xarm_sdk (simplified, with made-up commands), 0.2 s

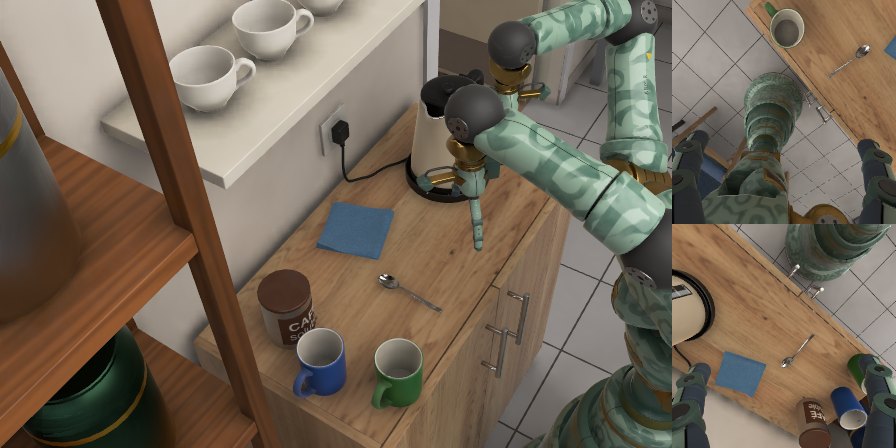R 225 -284 329, 0 1 -100, 3 100 1, 83, tips 0 -49 96, 0 49 97. L 352 -67 405, 0 0 -100, 0 -100 0, 83, tips 0 50 96, 0 -49 97. Camera 586 568 1130, -7 -67 -74, -98 18 -8
right.set_servo_cartesian([224.5, -284.2, 328.5, 179.3, 0.1, 178.2])
right.set_gripper_position(850)
right.move_thumb(0.0, -49.5, 96.5)
right.move_index(0.0, 49.0, 96.9)
left.set_servo_cartesian([352.3, -66.6, 404.6, -179.9, 0.1, -0.1])
left.set_gripper_position(850)
left.move_thumb(0.0, 49.7, 96.4)
left.move_index(0.0, -49.3, 96.7)

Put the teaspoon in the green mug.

right.set_servo_cartesian([227.9, -300.6, 315.4, 176.5, 0.9, 171.9])
left.set_servo_cartesian([351.9, -67.0, 404.1, -179.9, 0.1, -0.1])
